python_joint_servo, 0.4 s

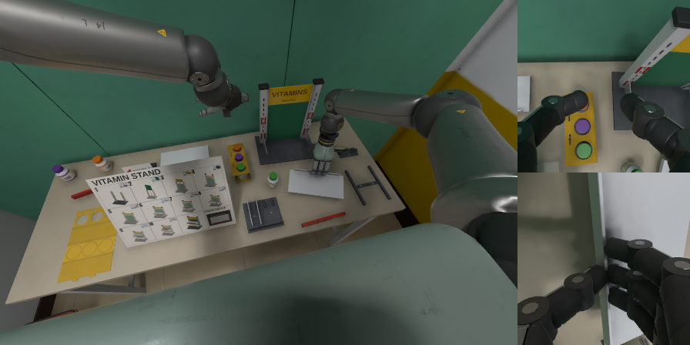R joints 76 43 -106 67 -72 8 -45, 516 -369 79, -21 6 -98, -91 35 22, 0, tips 0 -6 144, 23 9 147, 0 8 147, -23 8 147. L joints 116 7 -120 99 -48 -22 -96, 664 -53 372, 68 -19 -70, -15 -98 12, 25, tips 0 22 145, 23 -102 129, 0 -20 147, -23 -102 129. Torso joints 922. Base. Camera 125 -18 785, 52 -12 -84, -23 -97 0
right.servo_j([1.330, 0.758, -1.847, 1.171, -1.264, 0.147, -0.783])
right.gripper.move(0.000)
right.move_thumb(0.000, -0.006, 0.144)
right.move_index(0.023, 0.009, 0.147)
right.move_middle(0.000, 0.008, 0.147)
right.move_ring(-0.023, 0.008, 0.147)
left.servo_j([2.030, 0.128, -2.100, 1.721, -0.837, -0.384, -1.673])
left.gripper.move(0.025)
left.move_thumb(0.000, 0.022, 0.145)
left.move_index(0.023, -0.102, 0.129)
left.move_middle(0.000, -0.020, 0.147)
left.move_ring(-0.023, -0.102, 0.129)
torso.move(0.922)
base.move(0.000, 0.000, 0.000)

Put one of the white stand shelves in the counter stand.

right.servo_j([1.413, 0.771, -1.921, 1.228, -1.264, 0.196, -0.743])
right.move_thumb(0.000, 0.027, 0.120)
right.move_index(0.023, -0.012, 0.135)
right.move_middle(0.000, -0.015, 0.135)
right.move_ring(-0.023, -0.013, 0.135)
left.move_thumb(0.000, 0.023, 0.145)
left.move_index(0.023, -0.103, 0.129)
